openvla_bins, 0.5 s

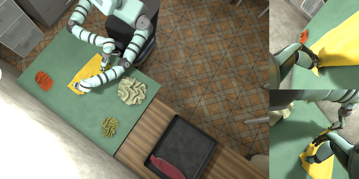R -205 -165 1296, 2 23 97, -55 82 -18, 47, tips 12 9 104, 18 69 106, 3 69 106. L -384 -10 1252, -1 31 95, 95 29 -8, 0, tips 13 -28 104, 18 -40 105, 3 -40 105. Base. Camera 1245, -1 -25 -97

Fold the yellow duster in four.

128 130 129 127 127 132 147 128 128 128 128 128 128 128 128 128 128 128 128 128 128 128 0 128 128 128 128 128 128 128 128 128 128 128 128
